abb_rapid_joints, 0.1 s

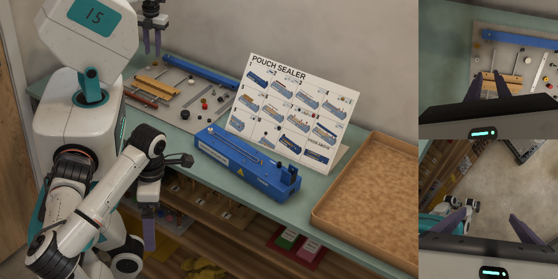R joints 163 77 -120 125 -52 115 -128, 260 -340 265, 0 0 -100, 0 -100 0, 128. L joints 52 119 -64 78 -71 86 -146, 176 716 125, 1 -1 -100, 95 -32 1, 34. Torso joints 342. Base. Camera 362 -1222 1250, 2 77 -63, 100 0 3
T_ROB_R: MoveAbsJ [162.9,77.5,-119.6,124.8,-52.5,115.3,-128.0], vmax, fine, tool0;
T_ROB_R: g_MoveTo 128.0;
T_ROB_L: MoveAbsJ [52.5,119.2,-63.7,78.2,-71.1,86.3,-146.0], vmax, fine, tool0;
T_ROB_L: g_MoveTo 33.7;
Set_torso [342.2];
Set_base [0.0,0.0,0.0];

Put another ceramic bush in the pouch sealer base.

T_ROB_R: MoveAbsJ [162.9,77.4,-119.6,124.8,-52.5,115.3,-128.0], vmax, fine, tool0;
T_ROB_L: MoveAbsJ [53.2,116.4,-69.5,70.2,-70.8,82.9,-150.5], vmax, fine, tool0;
